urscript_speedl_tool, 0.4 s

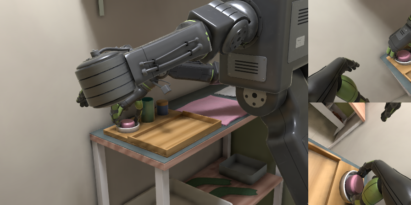R -114 497 1250, -16 96 22, -89 -4 -46, 52, tips 15 14 124, 23 80 125, 6 82 126, -10 41 64, -22 40 58. L -170 380 1057, -14 98 14, 72 20 -66, 96, tips 15 12 123, 21 -106 124, 4 -106 125, -13 -107 122, -28 -104 102. Base. Camera 544, -1 33 95, 100 4 0

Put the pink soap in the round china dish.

speedl(in_tool([0.000, -0.004, -0.058, 0.02, 0.03, 0.04]), a=5) # right
rq_move(76) # right
set_thumb([0.000, -0.006, -0.001]) # right
set_index([0.000, 0.004, 0.001]) # right
set_middle([0.000, 0.000, 0.000]) # right
set_ring([0.000, -0.002, 0.003]) # right
set_little([0.002, -0.001, 0.003]) # right
speedl(in_tool([0.000, 0.000, 0.000, 0.00, 0.00, 0.00]), a=5) # left
rq_move(0) # left
set_thumb([0.000, 0.000, 0.000]) # left
set_index([0.000, 0.000, 0.000]) # left
set_middle([0.000, 0.000, 0.000]) # left
set_ring([0.000, 0.000, 0.000]) # left
set_little([0.000, 0.000, 0.000]) # left
set_base([0.000, 0.000, 0.000])
